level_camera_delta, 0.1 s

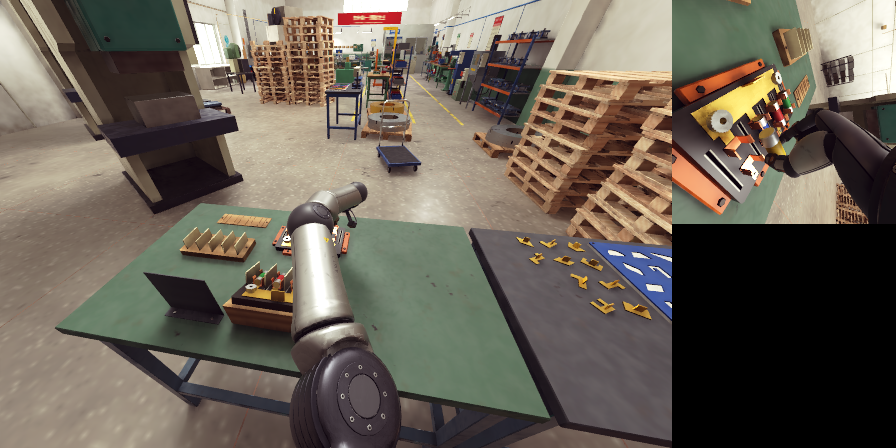R -26 521 670, 6 94 34, -99 0 17, 9, tips 13 24 104, 13 53 106, 5 38 53, -9 36 47. Base. Head -80 38. Camera 1457, 0 62 79, 100 0 0

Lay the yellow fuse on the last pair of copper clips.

R498501501500500500491t501514496i503484494m500500500r500500501 B499500500
